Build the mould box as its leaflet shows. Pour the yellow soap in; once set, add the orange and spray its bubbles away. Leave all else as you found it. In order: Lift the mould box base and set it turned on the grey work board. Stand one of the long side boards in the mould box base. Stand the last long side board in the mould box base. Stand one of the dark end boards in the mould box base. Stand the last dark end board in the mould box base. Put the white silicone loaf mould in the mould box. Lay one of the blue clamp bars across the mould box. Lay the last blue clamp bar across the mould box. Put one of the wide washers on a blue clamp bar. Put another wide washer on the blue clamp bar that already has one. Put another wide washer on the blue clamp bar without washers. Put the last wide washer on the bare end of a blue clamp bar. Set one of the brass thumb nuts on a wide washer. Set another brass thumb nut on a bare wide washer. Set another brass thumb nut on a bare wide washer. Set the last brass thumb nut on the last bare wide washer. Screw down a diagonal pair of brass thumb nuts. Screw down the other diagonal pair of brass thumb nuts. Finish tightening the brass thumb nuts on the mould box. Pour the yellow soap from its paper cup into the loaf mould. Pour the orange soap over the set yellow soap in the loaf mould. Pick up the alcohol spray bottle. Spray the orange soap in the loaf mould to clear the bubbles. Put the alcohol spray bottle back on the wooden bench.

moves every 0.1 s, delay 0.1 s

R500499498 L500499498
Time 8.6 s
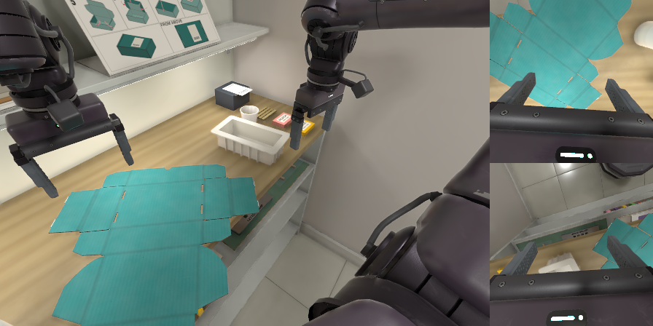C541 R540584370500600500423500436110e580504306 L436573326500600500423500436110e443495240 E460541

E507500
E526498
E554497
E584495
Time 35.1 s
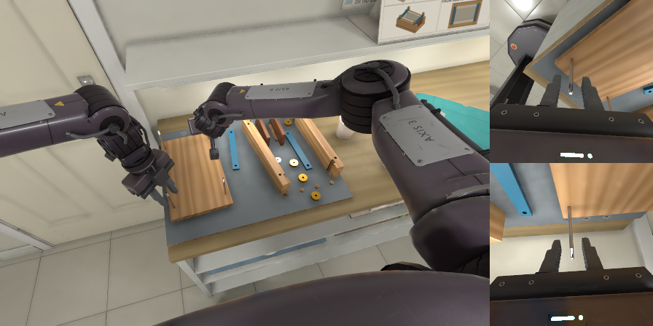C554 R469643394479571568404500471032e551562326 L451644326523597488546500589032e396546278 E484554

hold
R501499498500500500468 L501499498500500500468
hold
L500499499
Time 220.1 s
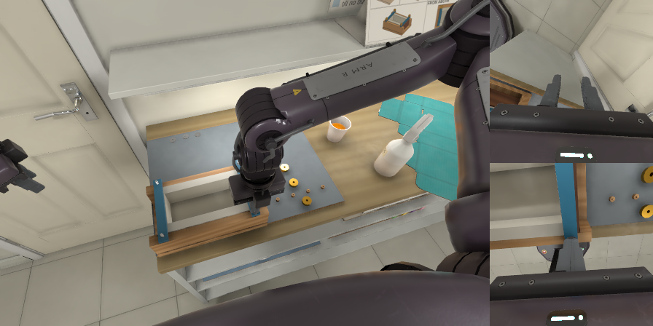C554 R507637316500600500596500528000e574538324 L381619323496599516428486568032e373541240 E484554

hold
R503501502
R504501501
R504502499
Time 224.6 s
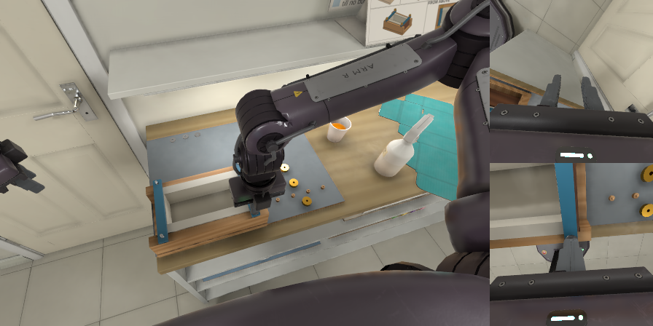C554 R507637315500600501596500528000e574538323 L381619323496599516428486568032e373541239 E484554

R497501500
R497501501
R497501503
R498501504
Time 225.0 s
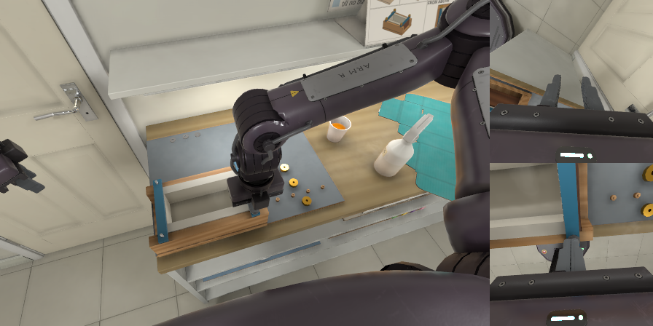C554 R506637316500600500596500528000e573538324 L381619323496599516428486568032e373541240 E484554

R499501504
R501501505
hold
R503501504
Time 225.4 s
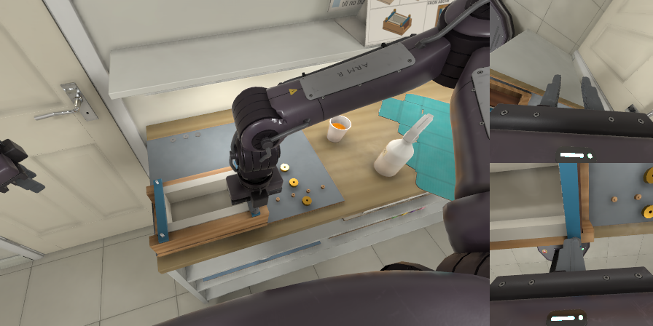C554 R505637317500600499596500528000e573538324 L381619323496599516428486568032e373541240 E484554

R504501504
R504501503
R505501501
R506501500
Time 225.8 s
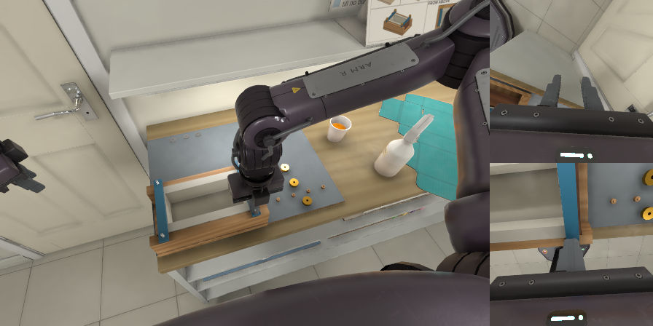C554 R506637317499600499596501528000e574538324 L381619323496599516428486568032e373541240 E484554

R506501499
R505502497
R503502496
R503501495500501499500
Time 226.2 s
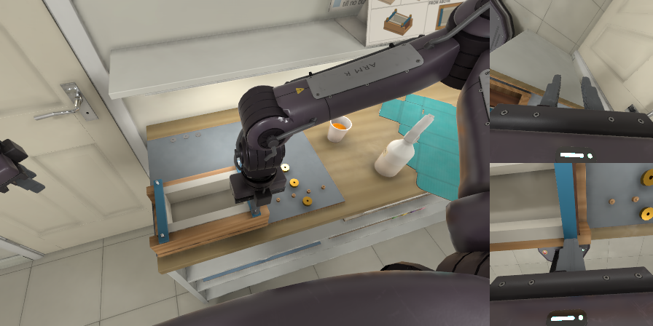C554 R507637317499600500596501528000e575538323 L382619323496599516428486568032e373541239 E484554

R503501494500502499500
R502502494
R500502495499498500500
R500502496499496500500
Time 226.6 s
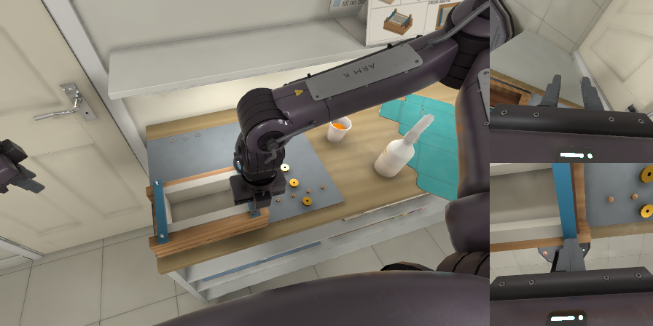C554 R507637316500600501597500526000e574538323 L381619323496599516428486568032e373541239 E484554

R500501497
R500501497499501500500
R499501498499504500500
R499502499
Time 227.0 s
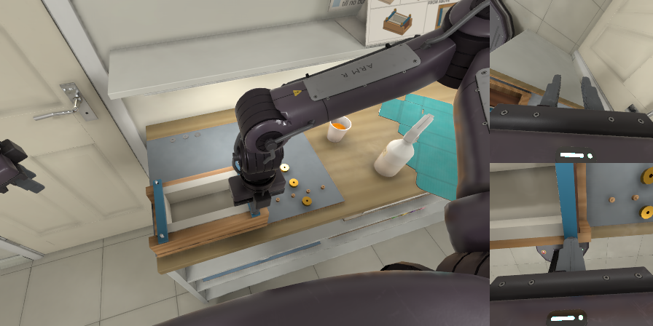C554 R507637316500600500596500528000e574538323 L381619323496599516428486568032e373541239 E484554

R499501500500498501500
R499501500500496501500
R499501501
R499501502500501500500
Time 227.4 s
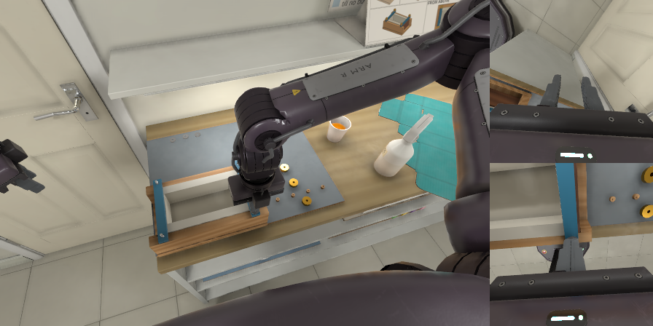C554 R506637316500600500596500529000e573539324 L381619323496599516428486568032e373541240 E484554

R500501502501503501500
R501501502501503501500
R502501501500500500500
R502501501500497500500
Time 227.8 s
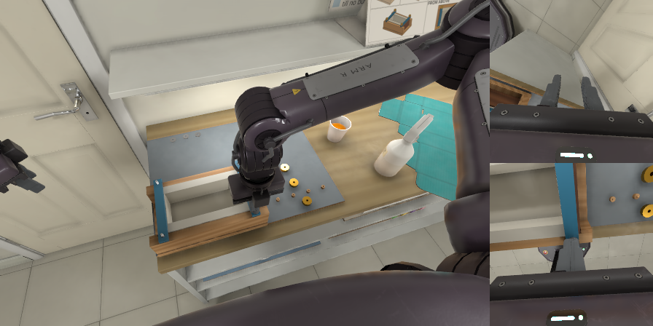C554 R506637317500600500596500526000e574539324 L381619323496599516428486568032e373541240 E484554

R503501500501497500500
hold
R504502500500503500500
R504501499500504500500
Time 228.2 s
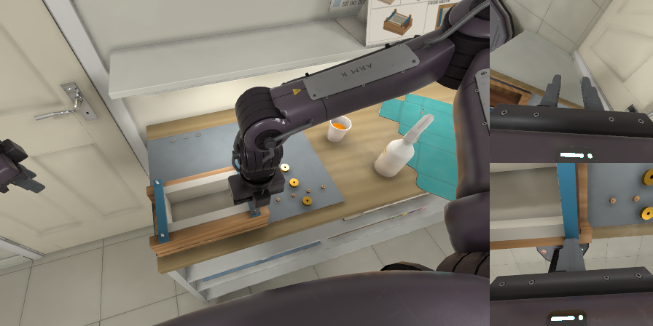C554 R507637317500600500596500529000e574539324 L381619323496599516428486568032e373541240 E484554

R503501498501501500500
R502502498500497500500
R502502498500496500500
R502501498500499500500
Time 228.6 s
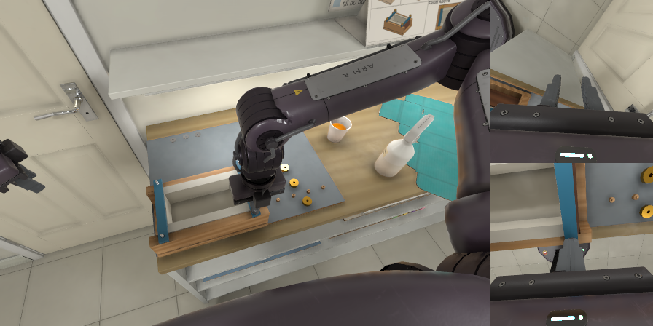C554 R507637316499600500596500528000e575539323 L381619323496599516428486568032e373541239 E484554

R501501497500502500500
R501501498500503500500
R501502499
R500502499500499500500
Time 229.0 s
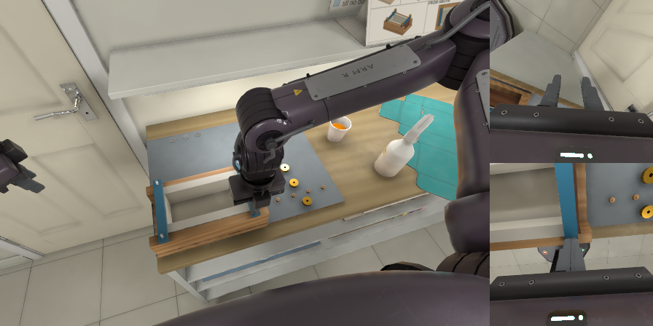C554 R507637316499600501596500527000e574539323 L381619323496599516428486568032e373541239 E484554

R501501499500497500500
hold
R501501500499501500500
R502502500500503500500
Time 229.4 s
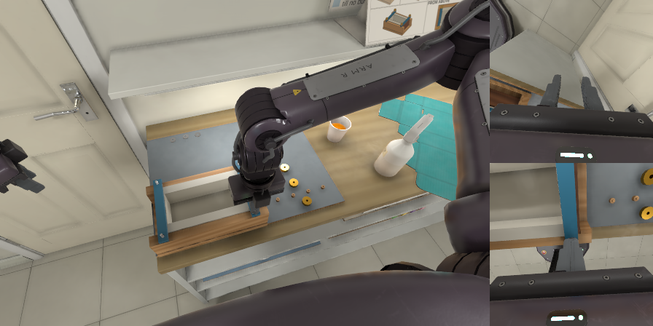C554 R506637317500600501596500529000e574539324 L381619323496599516428486568032e373541239 E484554

R502501500
R503501499500499500500
R503501499500497500500
R503502499
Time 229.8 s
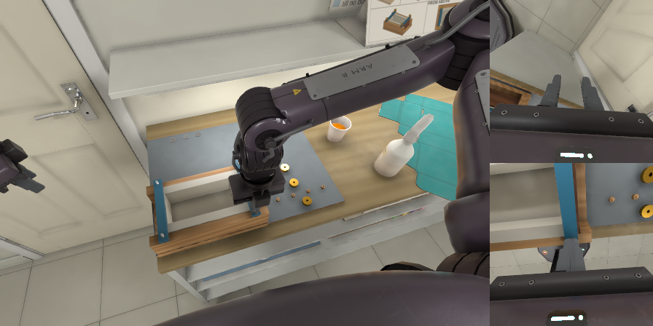C554 R507637317500600500596500527000e574539324 L381619323496599516428486568032e373541240 E484554

R504502498500500500500
R503501497500503500500
R503501497500503500500
R502502497500500500500
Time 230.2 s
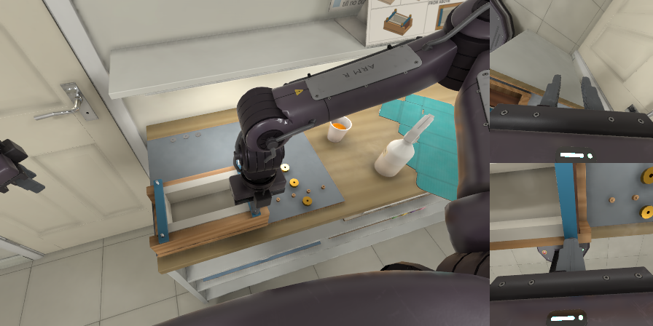C554 R507637316500600500596500527000e575539323 L382619323496599516428486568032e373541239 E484554

R501502497500497500500
R500502496499496500500
R500501496499499500500
R499501497500503500500
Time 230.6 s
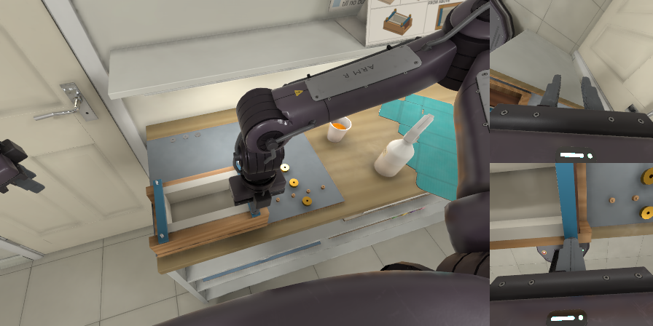C554 R507637316499600501596500529000e574539323 L381619323496599516428486568032e373541239 E484554

R499501498500504500500
R499502499499501500500
R499501500499497500500
R499501501500496501500
